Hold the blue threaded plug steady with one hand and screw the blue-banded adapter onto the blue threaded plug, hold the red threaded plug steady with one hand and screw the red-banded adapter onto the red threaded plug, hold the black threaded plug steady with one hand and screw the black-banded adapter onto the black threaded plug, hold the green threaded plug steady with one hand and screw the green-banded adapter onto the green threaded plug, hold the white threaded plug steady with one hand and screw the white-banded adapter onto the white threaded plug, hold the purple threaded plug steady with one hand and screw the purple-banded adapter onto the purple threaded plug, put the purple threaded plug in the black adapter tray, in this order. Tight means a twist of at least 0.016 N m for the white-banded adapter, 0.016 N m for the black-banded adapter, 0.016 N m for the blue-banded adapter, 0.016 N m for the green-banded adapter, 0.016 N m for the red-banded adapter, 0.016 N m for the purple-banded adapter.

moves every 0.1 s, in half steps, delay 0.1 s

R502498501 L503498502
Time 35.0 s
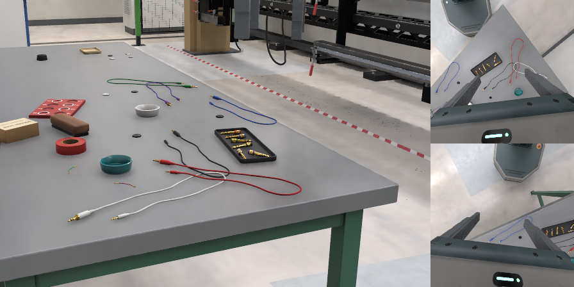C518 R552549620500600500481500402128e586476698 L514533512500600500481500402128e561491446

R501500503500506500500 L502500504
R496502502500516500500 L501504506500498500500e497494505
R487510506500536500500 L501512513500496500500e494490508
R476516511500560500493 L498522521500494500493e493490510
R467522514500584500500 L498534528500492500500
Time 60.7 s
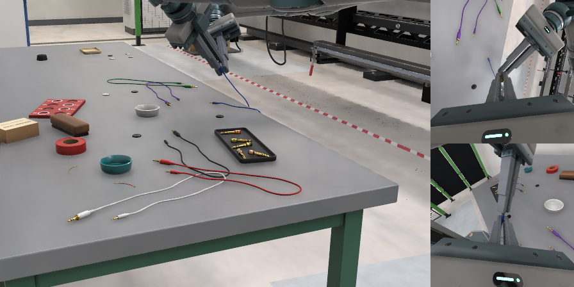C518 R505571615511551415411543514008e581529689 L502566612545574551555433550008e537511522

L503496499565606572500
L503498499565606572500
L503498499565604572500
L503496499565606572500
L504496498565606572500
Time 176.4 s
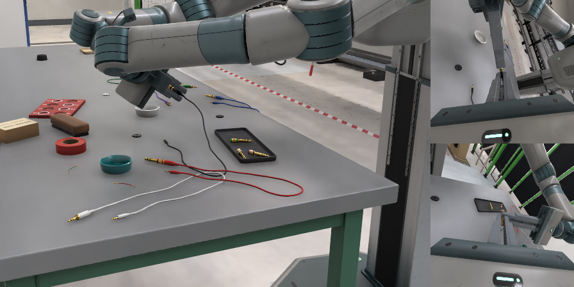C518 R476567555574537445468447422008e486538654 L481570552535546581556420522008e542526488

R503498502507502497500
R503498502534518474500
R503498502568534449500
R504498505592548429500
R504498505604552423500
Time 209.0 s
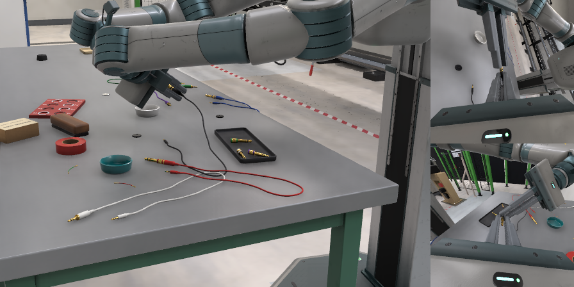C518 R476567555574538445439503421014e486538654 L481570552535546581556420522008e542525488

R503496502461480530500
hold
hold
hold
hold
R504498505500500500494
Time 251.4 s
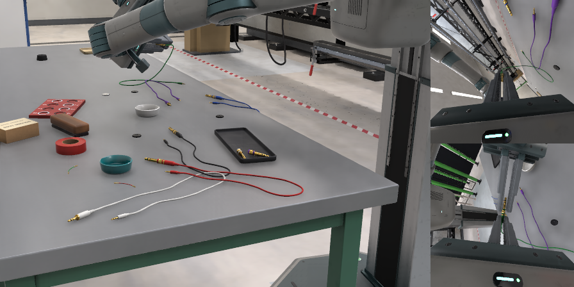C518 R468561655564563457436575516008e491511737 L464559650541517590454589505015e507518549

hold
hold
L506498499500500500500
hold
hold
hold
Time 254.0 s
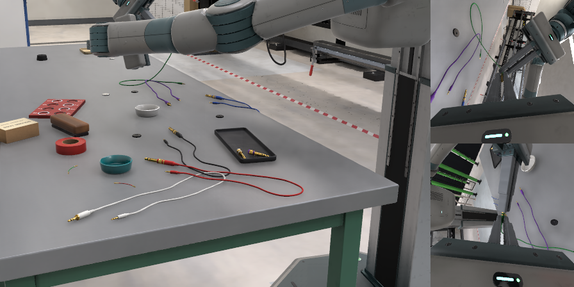C518 R468561655564563456436575516008e491511737 L465559650541517589487404524008e511533548

L504498498560524626500
L504498498560524626500
L504498498560524626500e503516517
L504498498561524629500
L504498498561524629500
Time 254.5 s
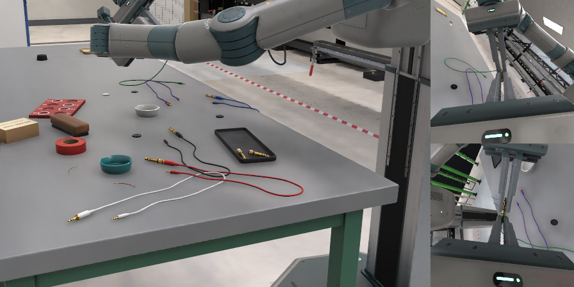C518 R468561655564563456436575516008e491511737 L465559650541517590571432480008e512539549

L504498498561524629500
L502496497560524626500
L503496499560524626500
L503498499560524626500
L503498499561524629500
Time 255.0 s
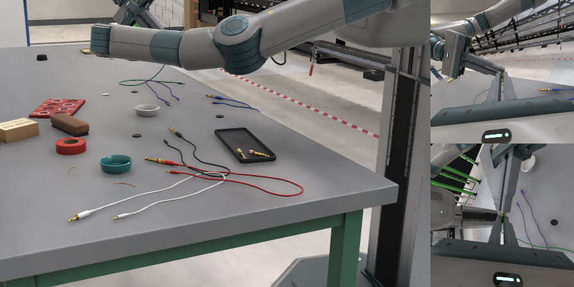C518 R468561655564563456436575516008e491511737 L465559650541517590581538456008e514544552

L504498498561524629500
L504498498561524629500
L504498498550520605500
L504498498531514566500
hold
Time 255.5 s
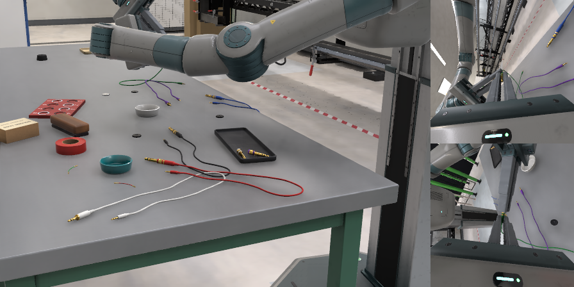C518 R468561655564563456436575516008e491511737 L465559650541516590517595475008e515548555

hold
hold
hold
L502496497480492458506
L502498497460484419500
L504496498445478384500
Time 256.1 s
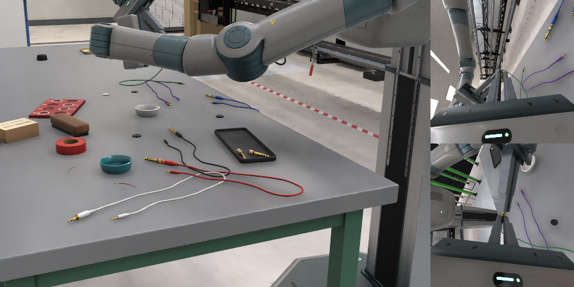C518 R468561655564563456436575516008e491511737 L465559650541516590518595474014e515548555

L503498499440476376500
L503498499440476374500e490474493
L504498498440476374500
L504496498440476374500
L504496498441476372500
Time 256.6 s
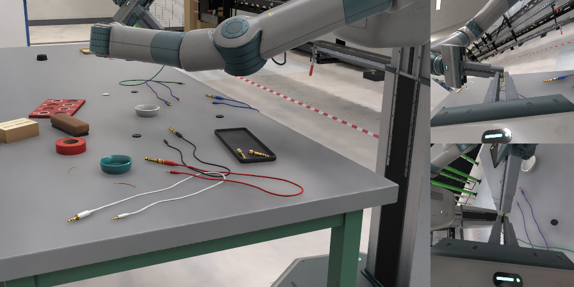C518 R468561655564563457436575516008e491511737 L464559650541517590584531456014e514544552

L503496499441476372500
L504498498438476373500
L504498498438476373500
L504498498438476373500
L504498498440474374500
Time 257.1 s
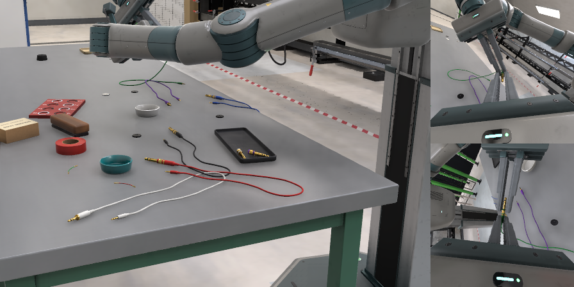C518 R468561655564563457436575516008e491511737 L465559650542517589572435479014e512539550

L504498498440476374500
L504498498440476374500e489468502
L503498499440476374500
L503498499438476373500
L504496498438476373500
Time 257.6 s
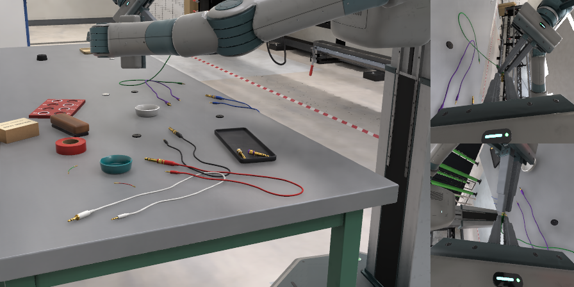C518 R468561655564563457436575516008e491511737 L465559650541517589489403523014e511534548

L504496498438476373500
L504496498440476374500
L504498498440476374500
L504498498440476374500
L504498498440476374500
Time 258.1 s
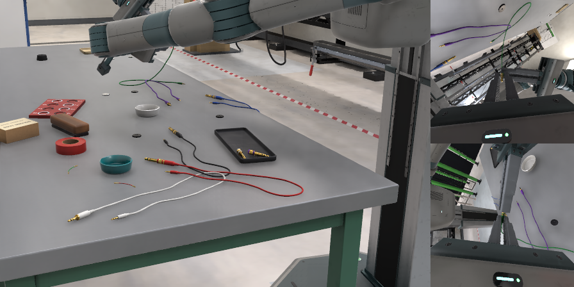C518 R468561655564563457436575516008e491511737 L464559650541517590416468545014e509528548

L503496499440476374500
L503498499440476374500
L503496499438476373500e491468521
L504498498438476373500
L504496498444478379500
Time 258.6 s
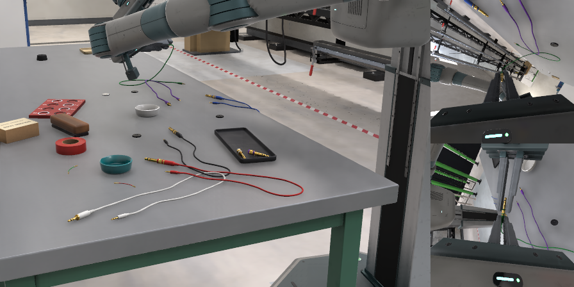C518 R468561655564563457436575516008e491511737 L464559650541517590433572517014e507520549

L504498498461484414500
L504498498478492454500
L504498498493498486500
hold
hold
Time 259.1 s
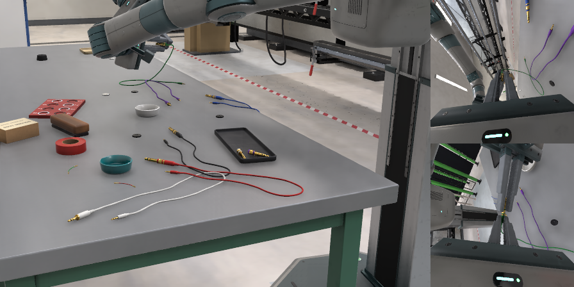C518 R468561655564563457436575516008e491511737 L464559649541517590473596494014e507517550

L506498499500500500494
hold
hold
hold
L503498499504502508500
L503498499520508542500
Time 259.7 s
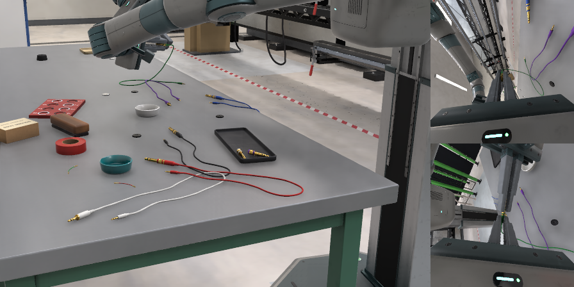C518 R468561655564563457436575515008e491511737 L465559649541517590474596494009e507518550

L503498499540516581500
L504496498553520612500
L504498498560522624500
L504498498560522626500
L504498498562524627500e504528508
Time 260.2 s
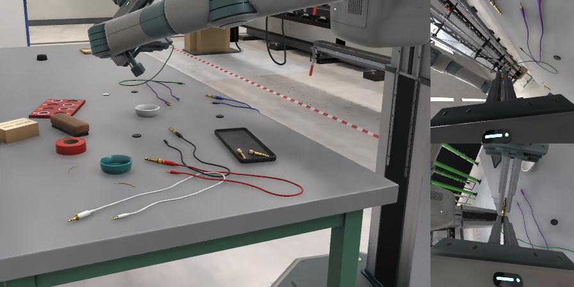C518 R468561655564563457436575516008e491511737 L464559650541517589428566521009e508522549

L504498498561524629500
L503498499561524629500
L503498499562524627500
L504498498560524626500
L504498498560524626500
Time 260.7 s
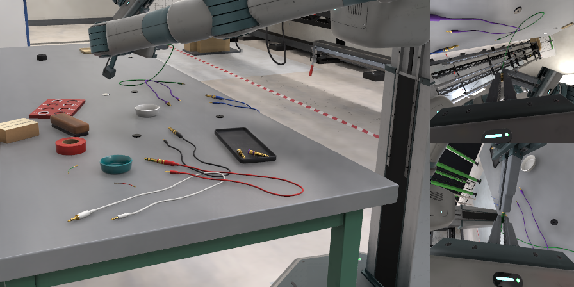C518 R468561655564563457436575516008e491511737 L465559650542517589420461545009e509528548

L504498498562522627500
L503498499562524627500
L503498499562524627500
L503498499562524627500
L503498499562524627500
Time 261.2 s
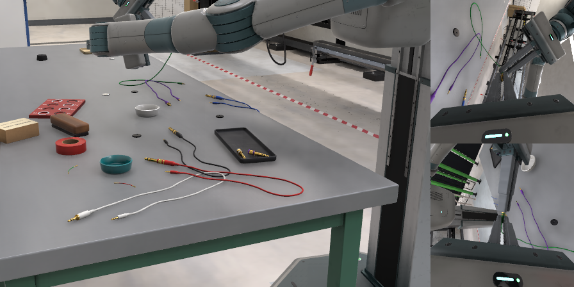C518 R468561655564563456436575516008e491511737 L465559649542517589497402521009e511535549

L503498499562524627500
L504496498562522627500
L504498498562524627500
L504498498562524627500
L503498499560524626500e504516519
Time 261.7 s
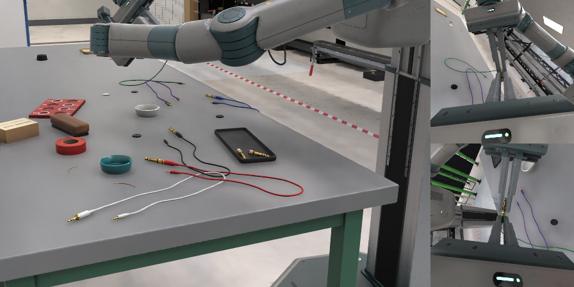C518 R468561655564563457436575516008e491511737 L465559649541517589577441476009e513541550

L503496499560524626500
L503496499562524627500
L504496498562524627500
L503498499562524627500
L504498498562524627500
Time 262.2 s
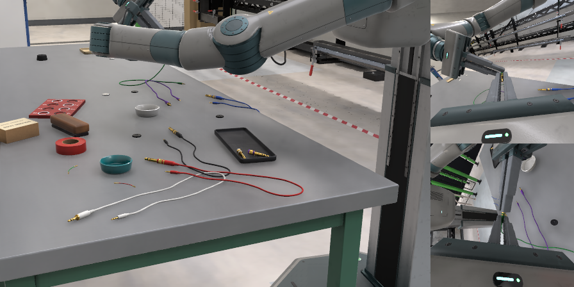C518 R468561655564563456436575516008e491511737 L464559650541517590581538456009e514545552

L504498498562524627500
L504496498558522620500
L504498498541516587500
hold
hold
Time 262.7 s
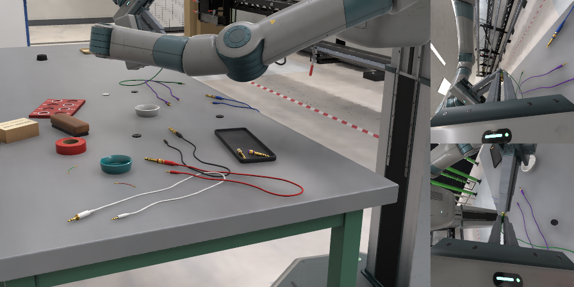C518 R468561655564563457436575516008e491511737 L465559650541516590517595475009e516548555

hold
hold
L504496498482492459506
L504496498460484419500
L503496499445478384500
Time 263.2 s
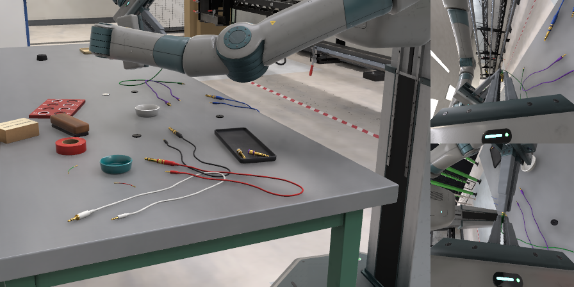C518 R468561655564563457436575516008e491511737 L465559650541516590518595475015e516548555

L503496499440478376500
L504498498440476374500e487472494
L504498498440476374500
L502498497441474372500
L504498498441476372500
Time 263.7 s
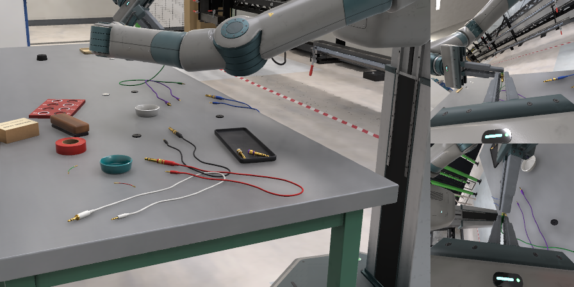C518 R468561655564563457436575516008e491511737 L464559650541517589587521456015e514543551

L504498498441476372500
L503496499438476373500
L504498498438476373500
L504496498438476373500
L504498498440476374500
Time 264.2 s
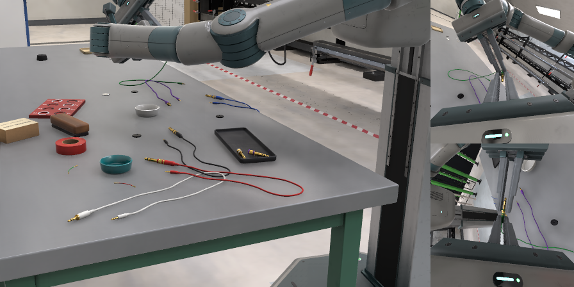C518 R468561655564563457436575516008e491511737 L465559650541517589566427483015e512539550

L504498498440476374500
L504498498440476374500e489468502
L504496498440476374500
L503496499438476373500
L503498499438476373500
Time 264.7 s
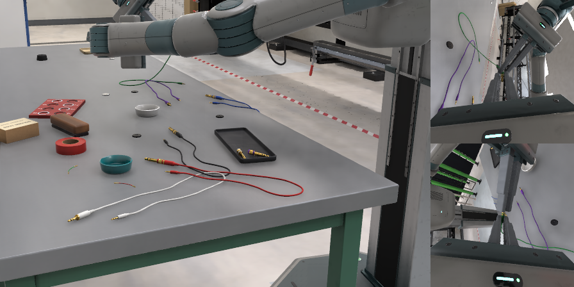C518 R468561655564563457436575516008e491511737 L465559650541516589480406527015e510532548

L503498499438476373500
L504498498440476374500
L504496498440476374500
L504496498440476374500
L504498498440476374500
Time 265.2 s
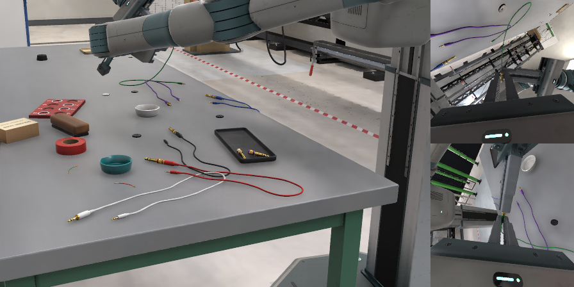C518 R468561655564563457436575516008e491511737 L464559650541516590416468545015e509528548

L504498498440476374500
L504498498440476374500
L504496498438476373500
L503498499438476373500e489470524
L503498499444478379500
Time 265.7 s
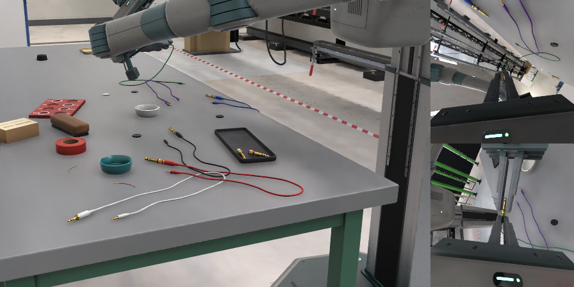C518 R468561655564563457436575516008e491511737 L465559649541517590433572517015e508520548

L504498498461484414500
L504496498479492455500
L504496498493498486500
hold
hold
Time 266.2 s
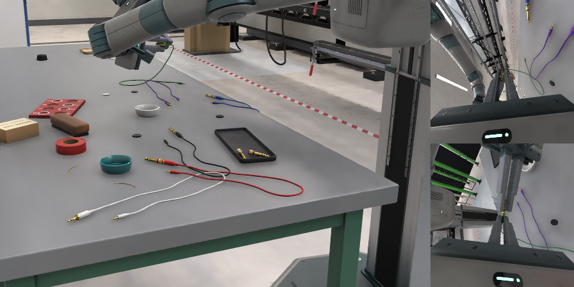C518 R468561655564563457436575516008e491511737 L464559649541516590473596495015e507518550

hold
L506498499500500500494
hold
hold
hold
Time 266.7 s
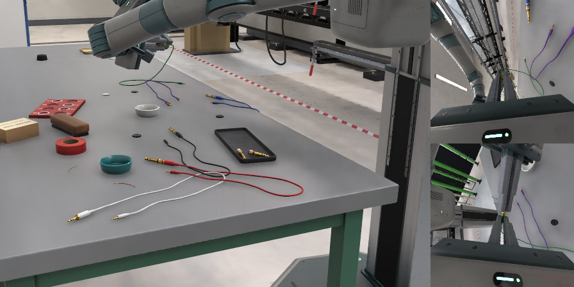C518 R468561655564563457436576515008e491511737 L464559650541516590474596494009e507518550

L504498498511504524500
L504498498530512563500
L504498498547518599500
L504498498558522620500
L504498498560524626500
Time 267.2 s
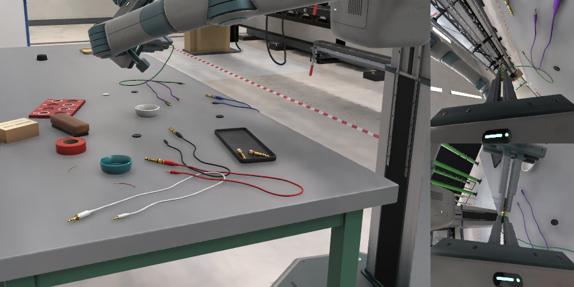C518 R468561655564563457436575516008e491511737 L464559650541516590441580512009e507520549

L504498498560524626500
L504498498560524626500
L503498499560524626500e506526509
L504498498561524629500
L503498499562524627500
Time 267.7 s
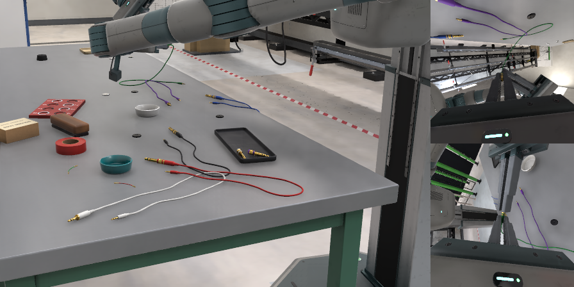C518 R468561655564563457436575516008e491511737 L464559650542517589413481544009e509527548

L504498498562524627500
L503498499562524627500
L503498499562522627500
L503498499562522627500
L503498499562524627500
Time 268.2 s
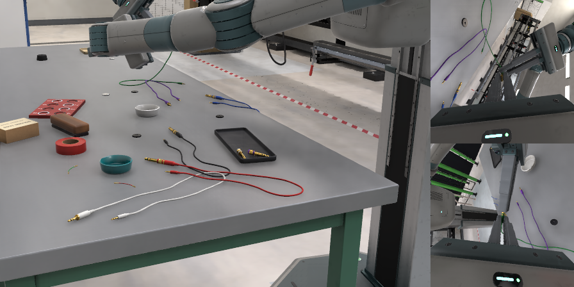C518 R468561655564563457436575516008e491511737 L465559650542517589469410532009e510532548

L504498498562524627500
L503498499562524627500
L503498499562522627500
L503498499562522627500
L503496499560522626500e504518515
